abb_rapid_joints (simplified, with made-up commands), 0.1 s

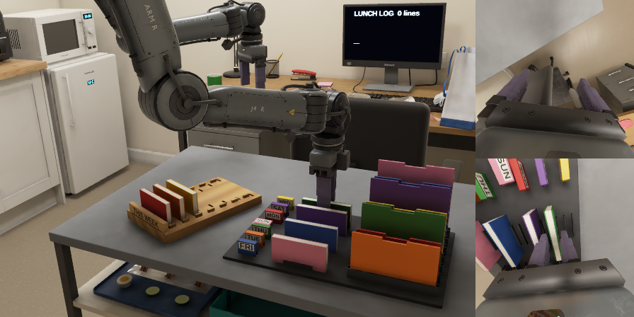R joints 7 2 -6 75 -19 -82 76, 461 -198 910, 0 0 -100, 78 63 0, 25. L joints 23 4 11 75 0 -99 -11, 555 350 1048, 0 0 -100, 0 100 0, 94. Torso joints 689. Base. Camera -128 -1056 1410, 38 85 -36, 91 -42 -4
T_ROB_R: MoveAbsJ [7.5,2.0,-6.2,74.9,-19.0,-81.5,75.6], v10, fine, tool0;
T_ROB_R: g_MoveTo 25.2;
T_ROB_L: MoveAbsJ [23.0,4.5,10.5,75.2,-0.2,-98.6,-11.2], v10, fine, tool0;
T_ROB_L: g_MoveTo 94.0;
Set_torso [689.0];
Set_base [0.0,0.0,0.0];

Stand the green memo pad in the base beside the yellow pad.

T_ROB_R: MoveAbsJ [8.0,2.4,-7.0,72.4,-18.4,-79.4,75.5], v100, fine, tool0;
T_ROB_R: g_MoveTo 9.2;
